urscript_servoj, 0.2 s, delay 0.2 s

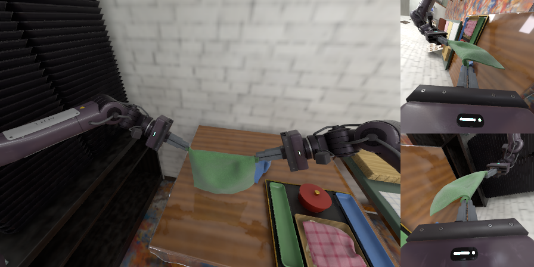R joints 70 53 -59 90 -62 38 156, 541 -92 927, 0 90 -44, 31 41 85, 2. L joints 96 63 -96 91 -43 54 161, 538 158 929, 0 -90 -44, -31 42 -86, 2. Torso joints 561. Base. Head 12 36. Camera 141 19 1288, 79 17 -59, 21 -98 0
servoj([1.2290, 0.9181, -1.0326, 1.5756, -1.0849, 0.6718, 2.7188]) # right
rq_move(250) # right
servoj([1.6798, 1.1031, -1.6751, 1.5939, -0.7488, 0.9457, 2.8175]) # left
rq_move(250) # left
set_torso([0.561])
set_base([0.000, 0.000, 0.0000])
set_head([0.2108, 0.6289])

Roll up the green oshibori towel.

servoj([1.1852, 0.9201, -1.0497, 1.5713, -1.0550, 0.6610, 2.6846]) # right
rq_move(248) # right
servoj([1.6374, 1.0976, -1.6953, 1.5854, -0.7126, 0.9331, 2.7917]) # left
rq_move(246) # left
set_torso([0.585])
set_base([0.000, 0.000, -0.0001])
